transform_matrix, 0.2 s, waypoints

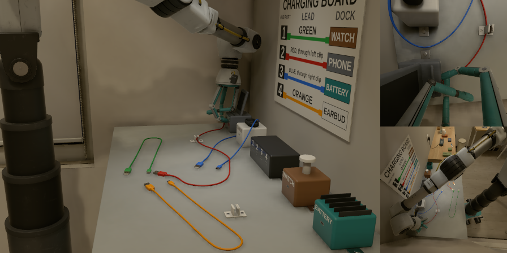R 619 75 8, -11 -9 -99, -68 74 1, 37, tips 0 64 145, 3 -4 167, 3 6 166. Base. Camera -8 -1017 362, 40 88 -27, 91 -41 0
matrix: -0.729 -0.676 -0.107 0.619 -0.670 0.737 -0.091 0.075 0.141 0.006 -0.990 0.008; gripper: 0.037; thumb: 0.000 0.064 0.145; index: 0.003 -0.004 0.167; middle: 0.003 0.006 0.166
base: 0.000 0.000 0.000

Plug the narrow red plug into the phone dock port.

matrix: -0.730 -0.675 -0.112 0.621 -0.669 0.738 -0.091 0.071 0.144 0.008 -0.990 0.008; gripper: 0.042; thumb: 0.000 0.063 0.146; index: -0.009 -0.003 0.161; middle: 0.009 -0.004 0.160
